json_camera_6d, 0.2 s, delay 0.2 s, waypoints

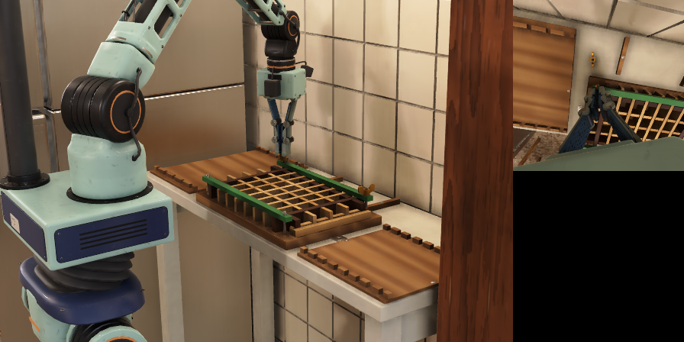R 61 -55 1892, 3 96 29, 85 13 -52, 3. Base. Camera 590, -3 -96 -29
{"arm": {"position": [0.061, -0.055, 1.892], "rotation": [0.532, -0.262, 0.805, 0.846, 0.131, -0.517], "gripper": 0.003}, "base": [0.000, 0.000, 0.000]}

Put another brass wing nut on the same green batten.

{"arm": {"position": [0.059, -0.052, 1.893], "rotation": [0.990, -0.068, 0.121, 0.136, 0.282, -0.950], "gripper": 0.002}, "base": [0.000, 0.000, 0.000]}
